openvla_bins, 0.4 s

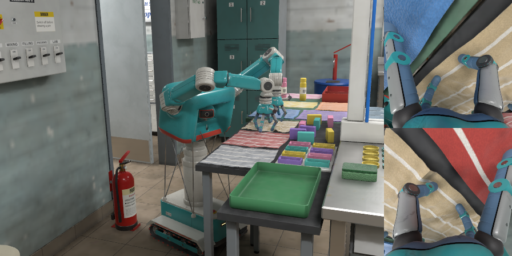R 358 2 2031, 3 97 24, -92 -7 39, 50, tips 0 -33 123, 96 0 108, 0 31 123, -96 0 109. L 444 -47 2219, 4 97 24, 91 7 -41, 48, tips 0 32 123, 94 0 111, 0 -29 123, -96 0 108. Base. Camera 509, -3 -97 -24

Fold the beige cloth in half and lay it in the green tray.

128 129 128 128 128 128 107 128 130 129 128 128 128 128 128 129 128 128 128 128 129 128 128 128 128 102 128 126 128 128 128 128 128 128 129 128 128 128 128 128 128
